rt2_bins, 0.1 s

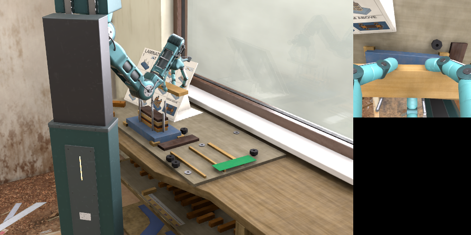R 485 -207 230, 1 -1 -100, -94 -34 -1, 61, tips 0 -33 151, 27 15 151, -45 26 153. Base. Camera -1611 -698 926, 91 21 -37, 22 -97 0

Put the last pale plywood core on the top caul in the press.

0 118 141 128 128 127 125 175 128 128 128 128 128 128 128 128 128 128 128 128
